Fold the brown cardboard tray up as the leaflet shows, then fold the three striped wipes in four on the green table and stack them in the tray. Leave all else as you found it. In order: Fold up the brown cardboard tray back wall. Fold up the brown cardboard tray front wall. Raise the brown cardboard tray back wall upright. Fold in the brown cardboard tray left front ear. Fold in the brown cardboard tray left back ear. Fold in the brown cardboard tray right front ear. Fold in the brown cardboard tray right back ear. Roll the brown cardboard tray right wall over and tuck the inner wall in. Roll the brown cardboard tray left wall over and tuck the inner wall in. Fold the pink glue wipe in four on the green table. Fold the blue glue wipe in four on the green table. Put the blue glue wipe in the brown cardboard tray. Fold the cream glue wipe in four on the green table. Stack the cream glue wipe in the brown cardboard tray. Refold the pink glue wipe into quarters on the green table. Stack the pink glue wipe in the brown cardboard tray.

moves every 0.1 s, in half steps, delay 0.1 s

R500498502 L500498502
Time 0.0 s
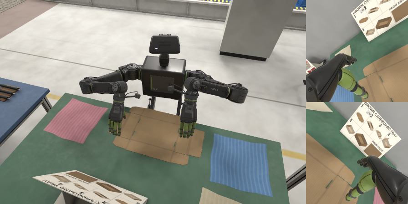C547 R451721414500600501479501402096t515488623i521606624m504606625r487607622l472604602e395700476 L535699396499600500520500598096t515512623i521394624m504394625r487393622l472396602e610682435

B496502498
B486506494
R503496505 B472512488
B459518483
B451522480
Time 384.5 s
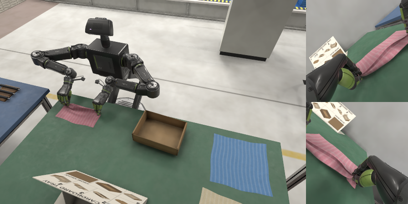C547 R346746480493591458485458411000t515539625i522549625m504548626r487547622l472549609e285700556 L402745461480591463542542580000t516469623i521455624m504456624r488453622l472412610e496713478

Rt502517492i499501499m500505498r500508500l498511502 Lt501484494i500498499m500490500r499489501l500502500
Rt500489499i500519500m500519500r498527502l498523501 Lt500506501i500477503m499477503r499473502l501509500
Rt500478500i500524500m500530501r499529501l500524500 Lt499515502i500473502m498472502r499476501l501509500
Rt500471501i498521499m500524500r501520499l501516499 Lt499521503i499476500m498478500r500482499l501505499
Rt500483501i499513499m500512499l501509499 Lt499512501i500486499m499487499l500499499
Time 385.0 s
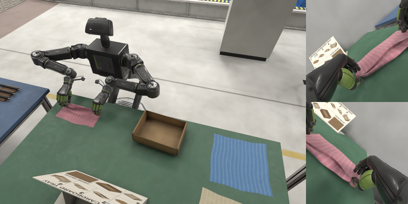C547 R346745480493591458485458411028t515527624i522569626m504571626r486573623l471572610e285700556 L402745461480591463542542580029t515476624i521433626m504431626r486429623l472422610e496712478

Rt500495500i499505500m500502499l501505499 Lm500495499r501496499l500499499
Rm500499500
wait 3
Rt500499501
hold
hold
R500498502502500498500 L502496502500500498500
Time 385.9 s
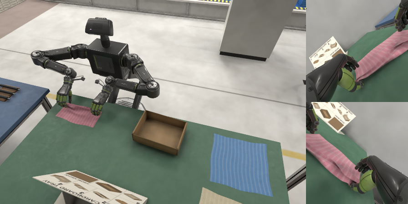C547 R346745480493591458485458411044t515518625i521577626m504576625r488577621l472579609e285700556 L402745461480591463542542580044t515483624i521423625m504423625r487424622l472421609e496712478

R499492506506500499500t501499500 L503490505505500495500
R497480505513498499500 L503478505510502494500
R497468503515494497500 L504468501512504492500
R496462499517490498500 L503462497514508491500
R497460495516490499500t499501500 L499460496516510491500
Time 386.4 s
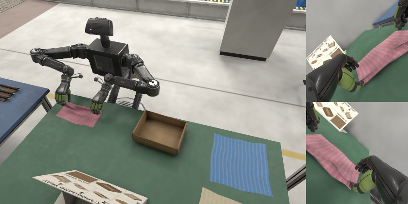C547 R345741481496594467487467407045t516517625i521577626m504576625r488577621l472579609e285696558 L402740461484594470546534582044t515483624i521423625m504423625r487424622l472421609e496709478

R498460491516488499500 L499462494514510491500
R497464487516486499500 L498464491514512491500
R494466482516484499500 L496464489514516491500
R494468478516480499500 L495468487512522490500
R495470476516476501500e510476494 L493472486510524490500
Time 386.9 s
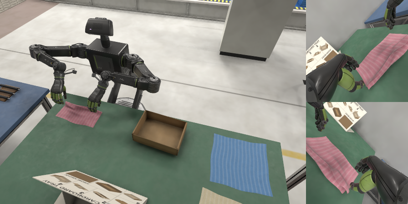C547 R344732477499598482500482402044t515518625i521577626m504576625r488577621l472579609e286689560 L402731459490598485559518579045t515483624i521423625m504423625r487424622l472421609e497702479

R493472474514476503500 L491474486510524490500
R493472474514476501500 L491472486510524490500
R493474474514476501500 L490472488510524492500e487484495
R495478476512478503500 L492476488508522491500e485484495
R498482483510482502500 L496482491506516493500e487490495
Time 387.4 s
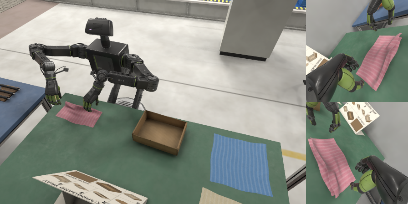C547 R342725470500600496522496403044t515518625i521577626m504576625r488577621l472579609e289685556 L399724455497600497576504565045t515483624i521423625m504423625r487424622l472421609e494698478

R498488491506490501500 L499488496505510497500e490492498
R498494498502496500500 L500492500e494496499
hold
hold
hold
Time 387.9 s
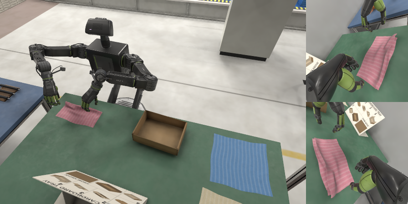C547 R342723468500600500529500404044t515518625i521577626m504576625r488577621l472579609e291684553 L399722455500600500580500560045t515483624i521423625m504423625r487424622l472421609e491696477

hold
R502500498500494500500t500496500i500503500m500504500r500504500l500504500 L499502506500506500500t500504500i500496500m500496500r500495500l500496500
R506502493500486500500 L494504511500514500500
R509506488500478500500i500503500 L491508514500522500500i500497500l500497500
R511510486500472500500 L488510518500528500500
R512512484498468500500 L488510520500530500500
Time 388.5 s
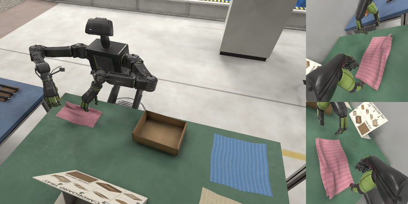C547 R343724466500600500538500407051t515514625i521579626m504580625r488580621l472583609e291686551 L398724456500600500586500552052t515486624i521420625m504420625r487419622l472417609e491697477

R512512484498468498500 L488510520500530502500
R510512484500470498500 L487512522500530502500
R512510482500470500500 L487512522500530500500
R512510484500468500500 L488510520500530500500
R512510484500468500500e518512471 L488510520500530500500
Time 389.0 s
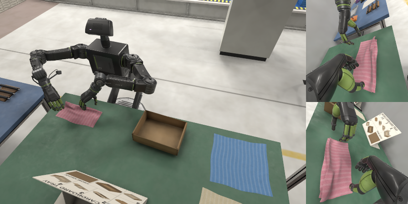C547 R345728461500600500563500422051t515514625i521580626m504580625r488580621l472583609e294692544 L394727461500600499597500525052t515487624i521420625m504419625r487419622l472417609e490701476

R510510484500470500500 L488510520500530500500
R512510484498470500500 L485512521500530502500
R519514486498472500500 L481514521502528502500
R528516486500476500500 L477514520502526500500
R534516487500480500500 L470514516500522500500
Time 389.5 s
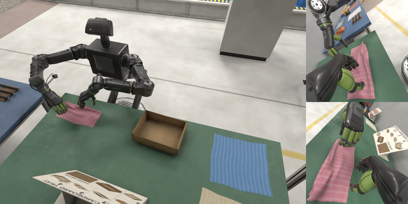C547 R349732457501600500582499443051t515514625i521580626m504580625r488580621l472583609e299696536 L390731466499600500600501497052t515487624i521420625m504419625r487419622l472417609e485705474

R539516488500482500500 L464516517500520500500
R543518489500482500500 L460518516500520500500e459506491
R543518489500484500500 L460518516500520500500e457502491
R541518488500484500500 L460518514500520500500
R537522490500484500500 L462520514500518500500
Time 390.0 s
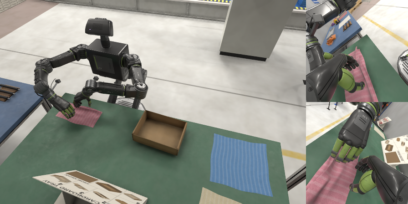C547 R360737452501600500591500459051t515514625i521580626m504580625r488580621l472583609e307700527 L380736470499600501597501477052t515487624i521420625m504419625r487419622l472417609e475707471

R526530493500490500500 L473526513500514502500
R513534497498496500500e508514493 L484532509498508502500
R506534501 L493530505
R502524502 L497524503500500500500
R500512502 L502512502
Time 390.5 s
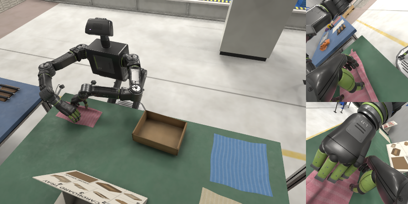C547 R366745450501600500594499467051t515514625i521580626m504580625r488580621l472583609e312704523 L374744472499600500594501466052t515487624i521420625m504419625r487419622l472417609e468711470

L502502500
hold
hold
R502498502
R502502502 L500502502
R500504502 L500504502
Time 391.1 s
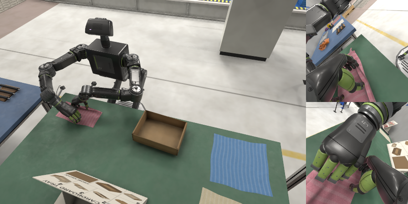C547 R366747450501600500594499467051t515514625i521580626m504580625r488580621l472583609e312705523 L374746472499600500594501467052t515487624i521420625m504419625r487419622l472417609e469712470

R500506502 L500506502
R500506502 L500506502
R500506502 L502506502
R500508502 L502506502
L500506502
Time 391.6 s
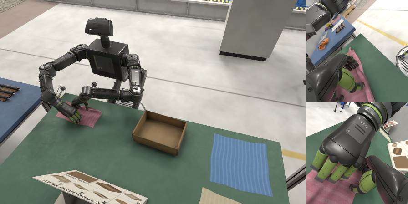C547 R366749450501600500594499466052t514514625i521580626m504580625r488580621l472583609e312706523 L374748473499600500594501467052t515487624i521420625m504419625r487419622l472417609e469713470

L500506502
Rt501499499
L500506500
hold
Rt501500500i501501500
Rt501505500i500495500m500495500r500495500l500495500 Lt500494500i500505500m500505500r500505500l500505500
hold
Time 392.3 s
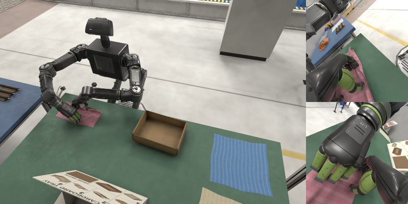C547 R366749450501600499594499466052t515513624i521580625m504580625r488580621l472583609e312706523 L374748473499600500594501467052t515487624i521420625m504420625r487419622l472417609e469714470

R500506502500500498500t500505501r500495500l500495500 Li500505500r500505500l500505500
R500508502t500504501i500495500m500495500r500495500l500495500 Lt500495500i500505500m500504500r500505500l500505500
Rt500504500i500495500m500495500r500495500l500495500 Li500505500m500504500r500506500l500505500
Rt500504500i500495500r500495500l500495500 Lt501496500m500504500r500506500l500505500
Rt500505500i500495500m500495500r500495500l500495500 Lt501501500i500505500m500504500r500506500l500505500
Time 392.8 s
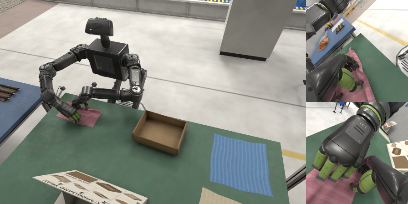C547 R366749450502600499594498466041t515516624i521573625m504573625r488573621l472575609e311706523 L373748473499600500594501467041t514483624i521426625m504426625r487427622l472425609e469714470

Ri500495500m500495500r500495500l500495500 Lm500504500r500506500l500505500
Rt500505500i500495500r500495500l500495500 Li500505500m500504500r500506500l500505500
Rt500506500i500495500m500495500r500495500l500495500 Li500505500m500504500r500506500l500505500
Rt500506500i500494500m500495500r500495500l500495500 Lm500504500r500506500l500505500
R502508502t500506500i500494500r500495500l500495500 Li500505500m500504500r500506500l501505500
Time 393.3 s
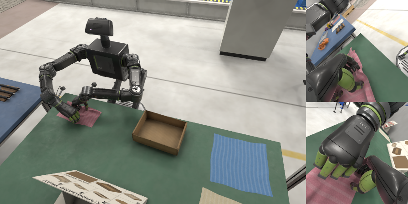C547 R366749450501600500594498466032t515519624i521566626m504566625r488565621l472567609e312706523 L373748473499600500594501467036t515484624i521432625m504432625r487436622l472433609e468714470

Rt500506500i500494500m500495500r500495500l500495500 Li500505500m500504500r500506500l501505500
Rt500507500i500494500m500495500r500495500l500495500 Li500505500m500504500r500506500l500505500
R502506502t501507500i500494500m500495500r500495500l500495500 Li500505500m500504500r500506500l500505500
Rt501507500i500493500m500495500r500495500l500495500 Li500505500m500504500r500506499l500505500
Rt501507499i500493499m500495500r500495500l500495500 Li500505500m500504500r500506499l500505500
